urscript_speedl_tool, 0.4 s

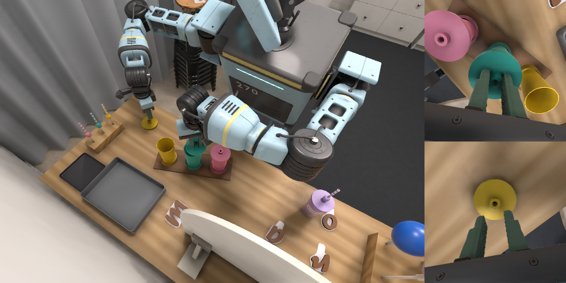R -253 743 620, 0 100 0, -45 0 89, 26. L -32 640 405, 1 100 0, -97 1 -25, 18. Base. Camera 814, 3 84 54, 100 -4 0

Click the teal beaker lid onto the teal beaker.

speedl(in_tool([0.000, 0.000, 0.000, 0.00, 0.00, 0.00]), a=5) # right
rq_move(195) # right
speedl(in_tool([-0.027, 0.029, 0.055, 0.00, 0.00, 0.00]), a=5) # left
rq_move(223) # left
set_base([0.000, 0.000, 0.000])
